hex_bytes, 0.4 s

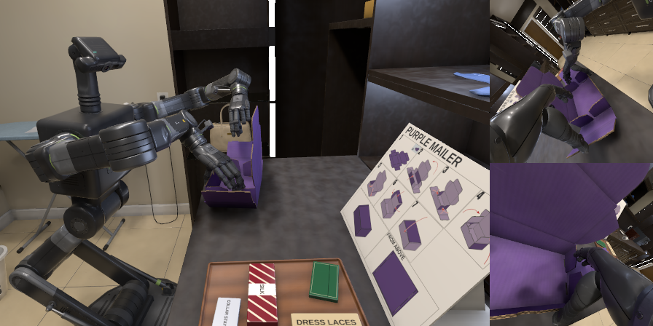R -83 423 845, 10 99 -6, 85 -12 -52, 96, tips 15 -20 119, 21 114 120, 4 111 123, -12 106 121, -28 104 102. L -38 328 1090, 10 97 -23, 14 21 97, 92, tips 15 9 124, 24 -99 126, 6 -97 125, -10 -40 66, -21 -39 60. Base. Camera 484, -2 39 92, 100 4 0

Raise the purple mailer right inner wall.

8277FF80F8087FB8020007EE7BE7CE8098597BA7F98657C07FF87E7B67FF87179E82ACCF8B0A4C7147795788017907FC7FF8817FD7FF88A800800800800800800800800800800
